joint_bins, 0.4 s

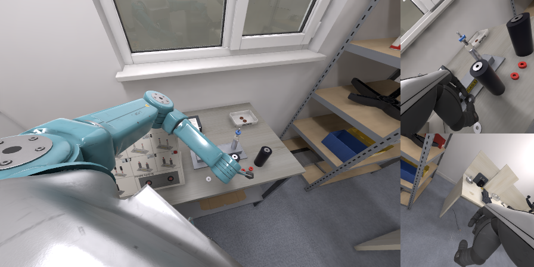R joints 94 58 -89 107 -126 104 -70, 504 -379 281, 0 0 -100, 41 -91 0, 22, tips 16 21 106, 17 72 108, 6 44 74. L joints 75 28 -109 115 32 -99 134, 412 147 86, 1 0 -100, -80 -60 -1, 9, tips 18 -29 107, 18 -62 108, 7 -44 64. Torso joints 334. Base. Head 36 48. Camera 123 46 639, 54 39 -74, 59 -81 0

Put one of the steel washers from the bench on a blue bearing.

128 128 128 128 128 128 128 59 128 128 128 128 128 128 128 128 128 164 152 137 142 140 163 59 0 128 128 128 128 128 128 128 127 128 128 128 128 128 128 128
